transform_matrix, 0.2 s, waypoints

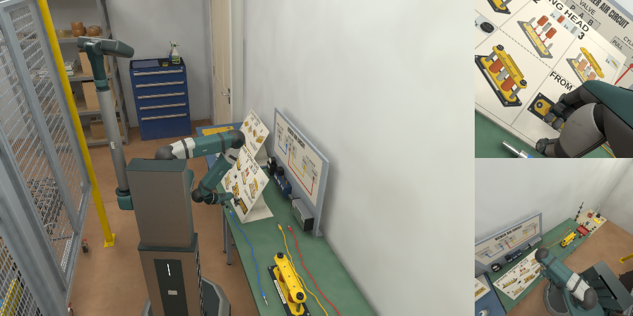R 210 -288 65, 24 -36 -90, 28 -87 42, 25, tips 15 27 124, 24 67 126, 6 67 125. Base. Camera -1208 -393 1234, 86 5 -52, 5 -100 0
matrix: 0.929 0.279 0.243 0.210 0.353 -0.866 -0.355 -0.288 0.111 0.416 -0.903 0.065; gripper: 0.025; thumb: 0.015 0.027 0.124; index: 0.024 0.067 0.126; middle: 0.006 0.067 0.125
base: 0.000 0.000 0.000

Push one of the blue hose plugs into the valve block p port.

matrix: 0.938 0.291 0.188 0.207 0.331 -0.913 -0.237 -0.284 0.103 0.285 -0.953 0.039
